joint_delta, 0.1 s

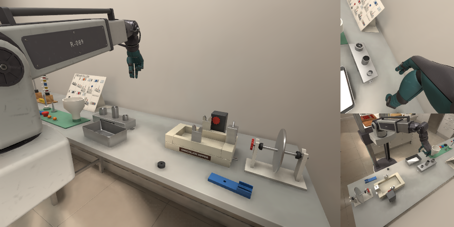R joints -7 104 109 5 -76 -14, 687 110 329, -13 -8 -99, 93 35 -15, 68, tips 15 6 122, 24 90 123, 6 89 123, -9 32 78, -19 32 71. Torso joints 679. Base. Camera -77 -400 416, 89 34 -31, 36 -93 3

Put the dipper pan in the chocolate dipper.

R465472495509486448483t500508500i500490500m500489500r500500500l501500500 B500500500
